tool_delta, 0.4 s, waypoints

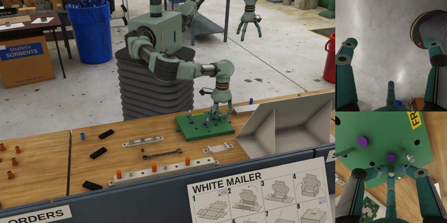R 225 743 1176, -1 100 0, 72 1 70, 20, tips 0 -18 146, 16 9 146, -16 9 146. L 477 553 1804, 0 100 0, -52 0 -85, 142, tips 0 82 147, 71 -41 147, -71 -41 147. Base. Camera 788, -2 52 86, 100 3 0

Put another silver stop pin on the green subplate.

R499495451500500500505t500498501i502501500m498501500 L500500500500500500500 B500500500
